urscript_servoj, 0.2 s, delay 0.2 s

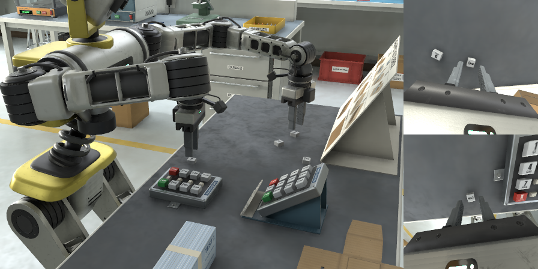R joints 99 -18 -102 100 -84 75 -70, 220 145 43, 0 0 -100, 11 -99 0, 36. L joints 80 71 -84 91 -93 87 1, 441 417 43, -1 0 -100, 33 94 0, 36. Torso joints 355. Base. Camera 670 -878 588, -35 84 -41, 93 38 -1
servoj([1.7239, -0.3120, -1.7771, 1.7439, -1.4645, 1.3014, -1.2239]) # right
rq_move(172) # right
servoj([1.3904, 1.2357, -1.4623, 1.5865, -1.6265, 1.5153, 0.0124]) # left
rq_move(172) # left
set_torso([0.355])
set_base([0.000, 0.000, 0.0000])

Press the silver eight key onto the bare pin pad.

servoj([1.7076, -0.3170, -1.8005, 1.7400, -1.4831, 1.2842, -1.2185]) # right
servoj([1.3896, 1.2407, -1.4618, 1.5954, -1.6316, 1.5091, 0.0091]) # left
set_base([0.000, 0.000, -0.0001])
